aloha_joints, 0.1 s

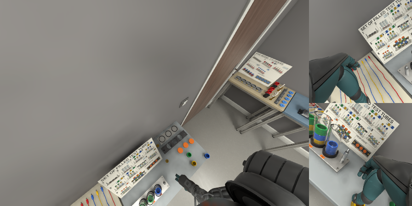R joints -40 35 -50 94 -73 -39 103, 48 -164 87, 0 0 -100, 98 18 0, 49, tips 15 14 124, 24 79 126, 6 79 125, -10 40 66. L joints -13 87 -87 124 -62 -56 134, 82 368 244, 0 0 -100, -100 2 0, 96, tips 15 12 123, 21 -106 124, 4 -106 125, -13 -107 122. Torso joints 705. Base. Camera 217 -43 1058, 45 -34 -83, -60 -80 0
[-0.236, 1.526, -1.513, 2.167, -1.076, -0.982, 2.339, 1.00, 0.015, 0.012, 0.123, 0.021, -0.106, 0.124, 0.004, -0.106, 0.125, -0.013, -0.107, 0.122, -0.691, 0.610, -0.875, 1.633, -1.276, -0.675, 1.795, 0.52, 0.015, 0.014, 0.124, 0.024, 0.079, 0.126, 0.006, 0.079, 0.125, -0.010, 0.040, 0.066, 0.705, 0.000, 0.000, 0.000]

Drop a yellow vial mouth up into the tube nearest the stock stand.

[-0.236, 1.525, -1.513, 2.167, -1.076, -0.982, 2.338, 1.00, 0.015, 0.012, 0.123, 0.021, -0.106, 0.124, 0.004, -0.106, 0.125, -0.013, -0.107, 0.122, -0.671, 0.631, -0.872, 1.534, -1.375, -0.636, 1.954, 0.51, 0.015, 0.015, 0.124, 0.024, 0.079, 0.126, 0.006, 0.079, 0.125, -0.010, 0.040, 0.066, 0.705, 0.000, 0.000, 0.000]
